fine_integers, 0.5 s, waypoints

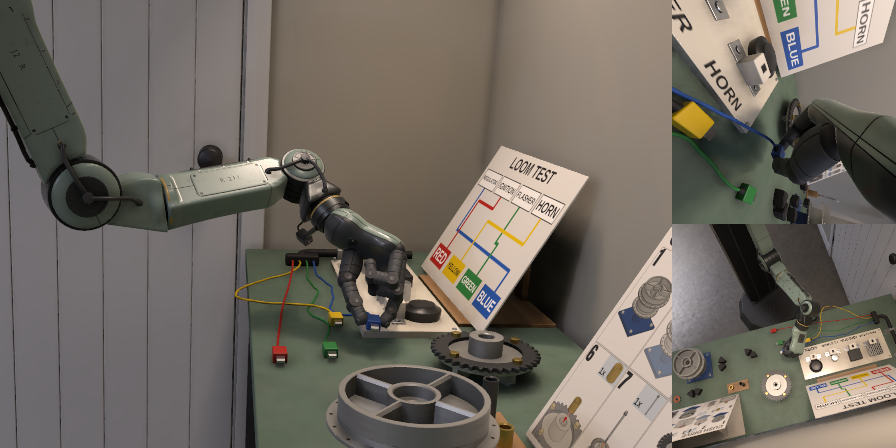R 605 -226 56, -35 -58 -73, 86 -51 0, 4, tips 19 39 148, 22 73 150, 8 52 83, -13 49 74. Base. Camera -59 -1164 431, 52 83 -20, 85 -52 5
60495,-22637,5621,22882,13002,-9030,424,1944,3911,14791,2200,7285,14988,818,5206,8252,-1346,4852,7352,0,0,0

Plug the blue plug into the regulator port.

64916,-15975,13350,24996,14663,-5537,0,2251,6041,14047,2515,5056,14161,821,5223,7698,-1350,5035,6866,29,0,-3
